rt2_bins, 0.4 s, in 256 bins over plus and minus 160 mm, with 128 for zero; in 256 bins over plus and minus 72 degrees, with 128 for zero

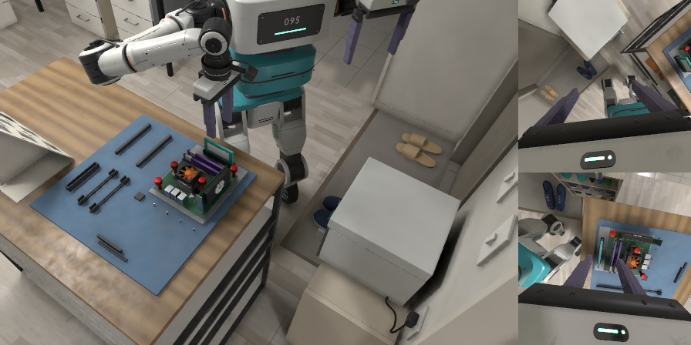R 335 -280 187, 0 0 -100, 58 -81 0, 60. L 346 136 327, 0 0 -100, 0 -100 0, 128. Base. Camera 1029 -497 903, -56 28 -78, 38 92 6

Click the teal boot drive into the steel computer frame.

1 128 128 128 128 128 128 135 128 128 128 128 128 128 0 128 128 128
